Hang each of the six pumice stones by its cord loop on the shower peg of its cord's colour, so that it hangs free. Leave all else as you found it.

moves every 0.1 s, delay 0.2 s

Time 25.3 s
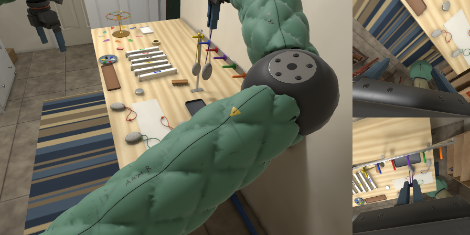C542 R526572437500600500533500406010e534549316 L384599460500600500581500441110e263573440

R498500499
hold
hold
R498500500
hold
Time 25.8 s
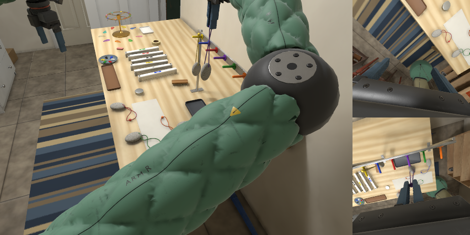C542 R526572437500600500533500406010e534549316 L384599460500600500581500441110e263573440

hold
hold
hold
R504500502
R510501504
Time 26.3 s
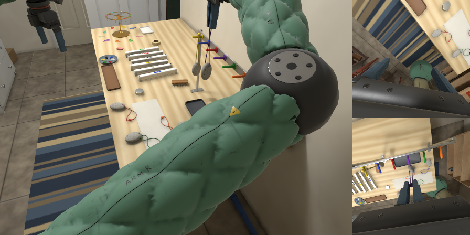C542 R526572437500600500533500406010e534549316 L384599460500600500581500441110e263573440

R512501505
R513501505
R512500505
R512501505
R512502504
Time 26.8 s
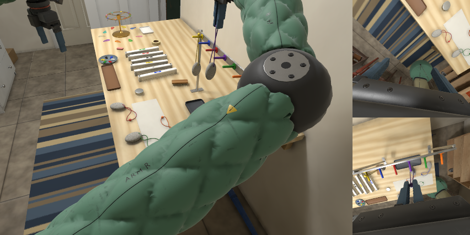C542 R532572439500600500533500406010e534550318 L384599460500600500581500441110e263573440

R512502504
R507501502
hold
hold
hold
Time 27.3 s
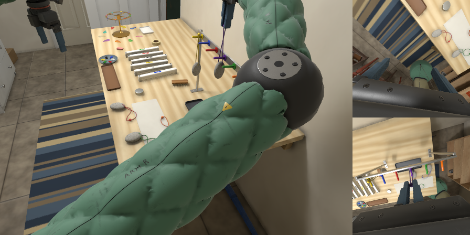C542 R538573441500600500533500406010e533551320 L384599460500600500581500441110e263573440

hold
hold
R499501500
hold
R499500500
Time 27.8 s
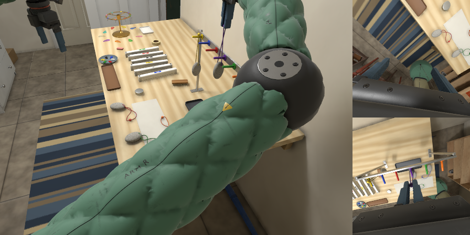C542 R538573441500600500533500406010e533551320 L384599460500600500581500441110e263573440

hold
hold
R498500500
R498505500
R498515500
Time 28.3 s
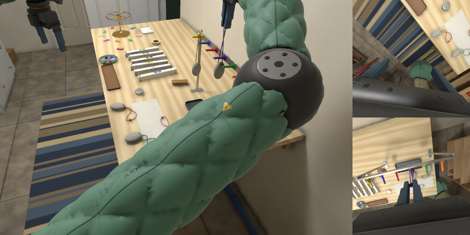C542 R538573441500600500533500406010e533551320 L384599460500600500581500441110e263573440

R499527500
R499538500
R499541500
R498540500
R498530499e506511497
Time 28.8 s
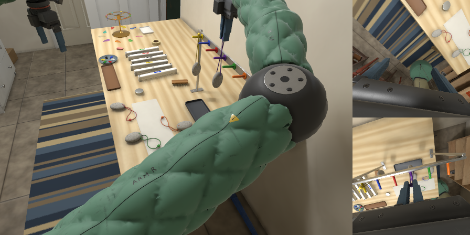C542 R538586441500600500533500406010e536556319 L384599460500600500581500441110e263573440

R498520499
R498509500500500500512
hold
hold
hold
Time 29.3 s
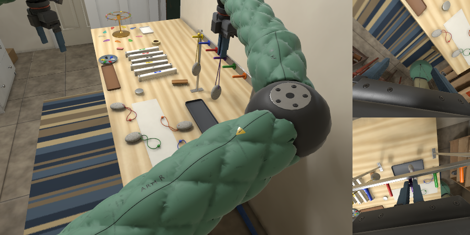C542 R538598441500600500533500406010e539562317 L384599460500600500581500441110e263573440

hold
hold
hold
R490499496
R480499493
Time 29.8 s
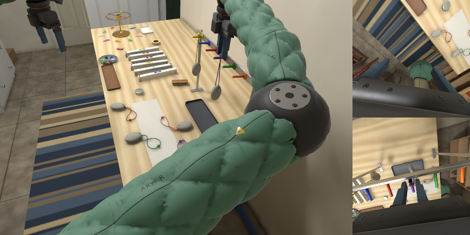C542 R538598442500600500533500406022e538562318 L384599460500600500581500441110e263573440

R466498488
R455499485
R448507485
R447519489500499500500
R456535498500498501500e501511505
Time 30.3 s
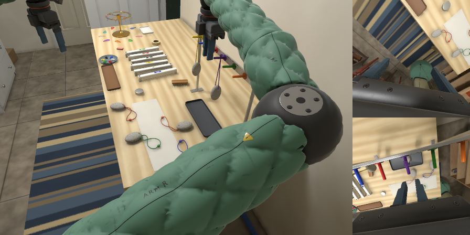C542 R523598436501600500533500406022e540561314 L384599460500600500581500441110e263573440

R464549505500496501500e499517512
R471555509499496500500
R472558510500496500500
R474556510500496500500
R474557510500496500500
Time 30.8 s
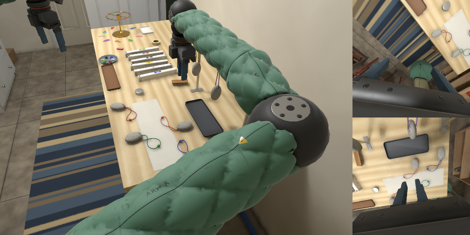C542 R503620437501600500538499407022e540568317 L384599460500600500581500441110e263573441

R474557510500496500500e494525517
R475556510500496500500e493525517
R475554510501496500500e492524517
R479548509501496500500 L499501500
R484536506500497500500
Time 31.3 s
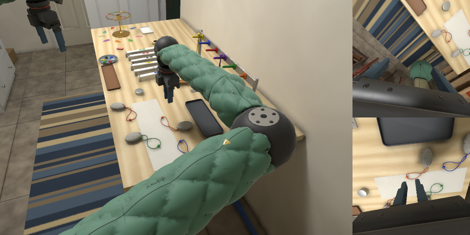C542 R490650443501600500545499411022e537582327 L384599460500600500581500441110e263573440

R489522504500498500500
R493511502
hold
R499500500
hold
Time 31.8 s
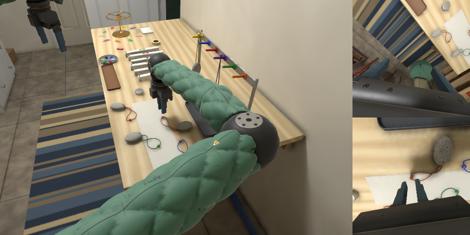C542 R484664445501600500548500412022e534590333 L384599460500600500581500441110e263573441

hold
hold
hold
R500500499
hold
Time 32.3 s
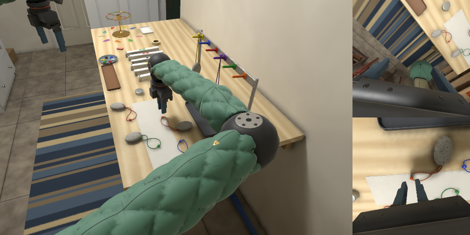C542 R484664445500600500548500412022e534590333 L384599460500600500581500441110e263573441

R499500500
hold
hold
R499507500
R499514500
R498518500
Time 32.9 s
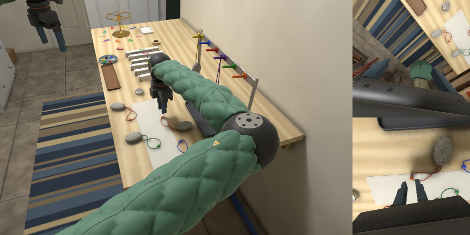C542 R484664445501600500548500412022e534590332 L384599460500600500581500441110e263573441

R498519499
R498516499
R499511500
R499507500
R499504500
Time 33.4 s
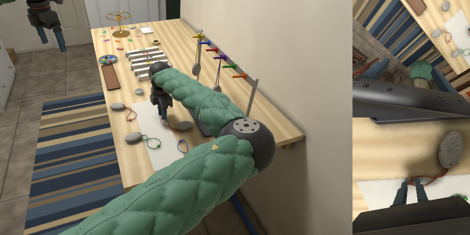C542 R484673445500600500548500412022e534595333 L384599460500600500581500441110e263573441

hold
R499501500500500500478
hold
hold
hold
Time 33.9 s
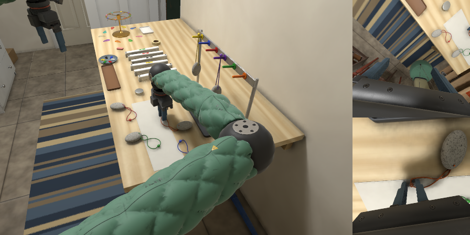C542 R484675445500600500548500412022e534596333 L384599460500600500581500441110e263573441

hold
hold
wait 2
R500491501500501500500
R502481505500502500500
R508476512500504500500
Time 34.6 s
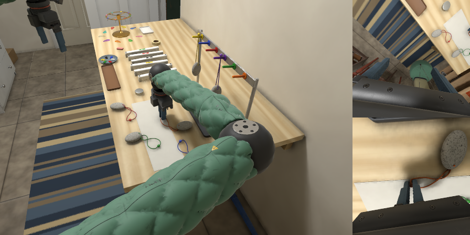C542 R484675445500600500548500412010e534596333 L384599460500600500581500441110e263573441

R513479519500504500500
R519489528500505500500
R522499532500505499500
R517499526500504499500
R510492516501503499500
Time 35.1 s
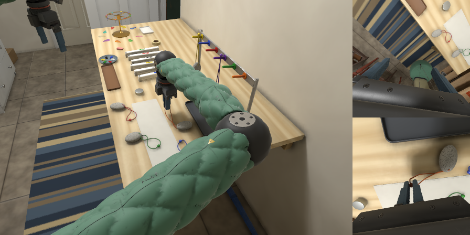C542 R490665453500600500542500409010e531592337 L384599460500600500581500441110e263573441

R504487509e495490505
R501485505501502500500e497491503
R500484504500502500500e497491502
R500486503500502500500e497495504
R499485504e497494503
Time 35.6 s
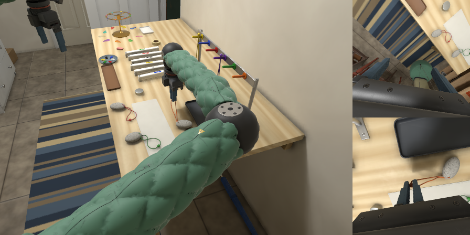C542 R495660462500600500537500407010e527590342 L384598460500600500581500441110e263573441

R499484502500502500500
R500484499
R501483496500502500500
R502480488
R502477479
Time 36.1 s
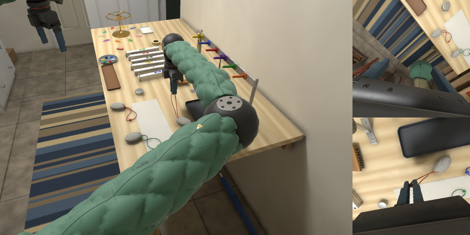C542 R496652463500600500534500406010e526586342 L384599460500600500581500441110e263573441

R504473471
R504470468
R503465475
R501459485
R503453490e501475491
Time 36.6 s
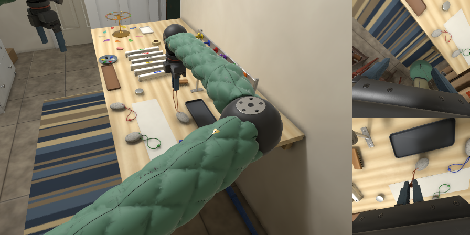C542 R498639452500600501533501406010e534579331 L384599460500600500581500441110e263573441

R507450488e502473488
R513449482
R518450476
R523454469
R528454464
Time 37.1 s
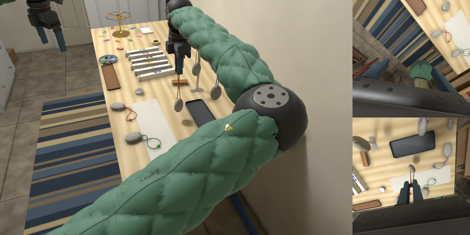C542 R502614444500600500533500406010e537567323 L384599460500600500581500441110e263573441

R532459458e515482460
R536460454
R536463456
R535466461
R529471470
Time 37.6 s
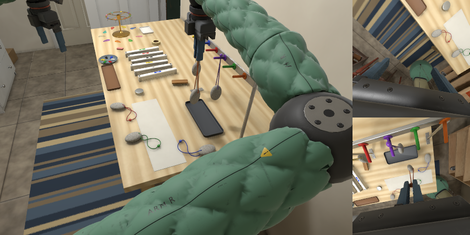C542 R518591424500600501533501406010e545558303 L384599460500600500581500441110e263573440

R524475477
R519479483e502491484 L498501500
R515483488
R509488493
R505493499
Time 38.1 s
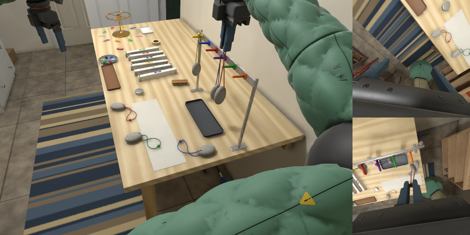C542 R534576408500600500533500406010e548554288 L384599460500600500581500441110e263573440

R502496501
hold
hold
hold
hold
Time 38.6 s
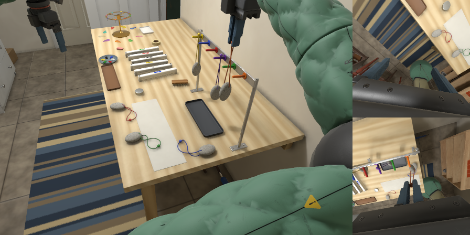C542 R538572407500600500533500406010e548552287 L384599460500600500581500441110e263573440

L499501500
R497500501
hold
R497500500
hold
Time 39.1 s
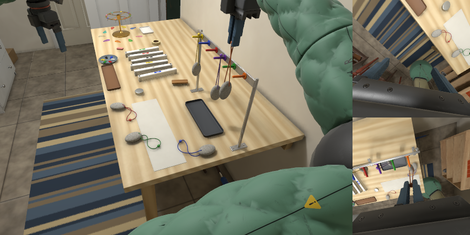C542 R538572407500600500533500406010e548552287 L384599460500600500581500441110e263573441

hold
hold
hold
hold
hold
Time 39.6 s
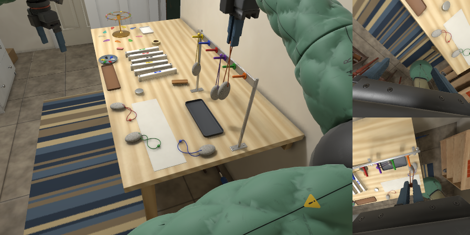C542 R537572407500600500533500406010e548552287 L384599460500600500581500441110e263573441

hold
R504500502
R509500504
R511500505
R511500505
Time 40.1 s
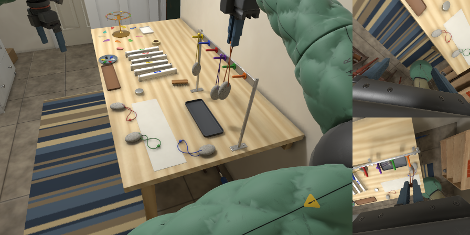C542 R538572407500600500533500406010e548552287 L384599460500600500581500441110e263573441

R511501504
R512501504
R512502504
R510502504
R506501502
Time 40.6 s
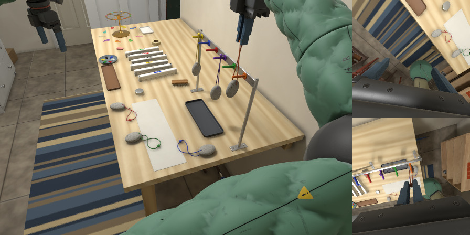C542 R545572410500600500533500406010e548553290 L384599460500600500581500441110e263573441

R501500501500500499500
hold
hold
hold
hold
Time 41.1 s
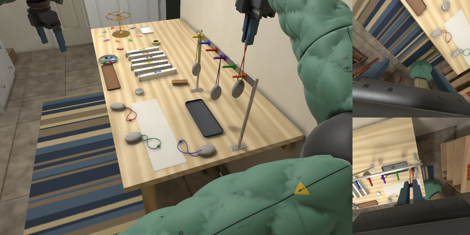C542 R549573411500600500533500406010e548554291 L384599460500600500581500441110e263573441

hold
hold
hold
R499510499
R499522499
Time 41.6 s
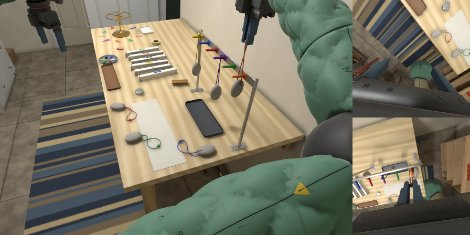C542 R549573411500600500533500406010e548554291 L384599460500600500581500441110e263573441

R499535499e506513493
R499542499
R499542499
R498535499
R498524499
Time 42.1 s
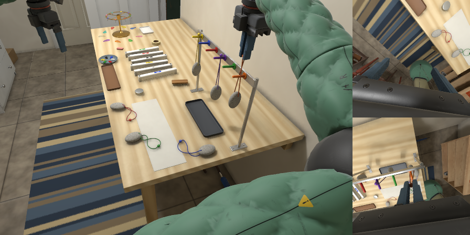C542 R549586411501600500533500406010e550559288 L384599460500600500581500441110e263573441

R498514499500500500512
R498505500
hold
hold
hold
